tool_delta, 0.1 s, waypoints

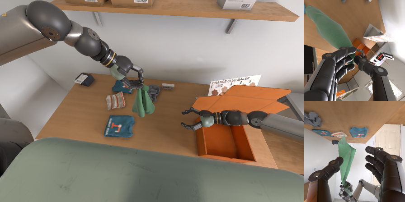R 193 558 233, -87 46 17, -12 13 -98, 52, tips 0 -36 145, 23 34 147, 0 34 147, -23 34 147. L -56 348 329, 59 81 8, 69 -55 47, 0, tips 0 7 143, 23 -5 145, 0 -11 146, -23 -5 144. Base. Head 7 57. Camera 1631, 0 84 54, 100 0 0

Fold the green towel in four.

R500500500500500500501t500501500i500499500 L500501501500500500499t500496498i500500500m500505498r500500500 B500500500 E500500
